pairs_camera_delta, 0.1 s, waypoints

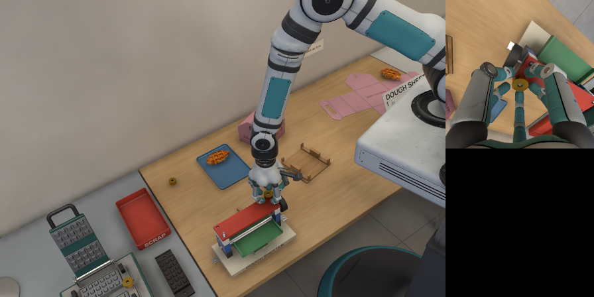R 144 144 1196, 13 72 68, -98 20 -2, 37, tips 0 -27 147, 25 -8 146, 15 22 146, -16 21 147, -25 -8 147. Base. Camera 1846, -13 -72 -69

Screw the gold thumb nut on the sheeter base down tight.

position x=+0 y=+0 z=+0 rotation rx=-3.5 ry=-18.9 rz=-18.2 grip=+1 index index_x=+0 index_y=+0 index_z=+0 middle middle_x=+0 middle_y=+0 middle_z=+0 ring ring_x=+0 ring_y=+0 ring_z=+0 little little_x=+0 little_y=+0 little_z=+0 | base forward=+0 left=+0 turn_left=+0.0
